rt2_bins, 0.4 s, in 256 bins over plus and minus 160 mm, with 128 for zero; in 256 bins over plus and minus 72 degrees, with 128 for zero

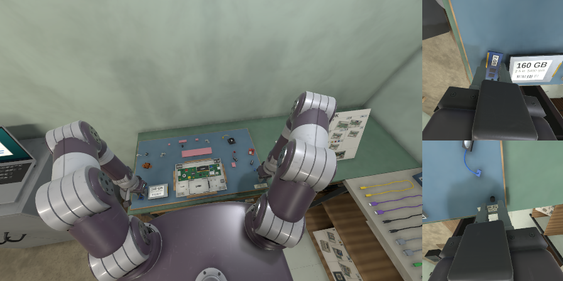R 288 -331 53, 0 0 -100, 0 -100 0, 24. L 325 298 27, -1 0 -100, -24 -97 0, 29. Base. Camera 14 -12 850, 57 -9 -81, -16 -99 0

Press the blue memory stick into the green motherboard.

0 128 128 128 128 128 128 191 130 119 155 128 128 135 211 128 128 128
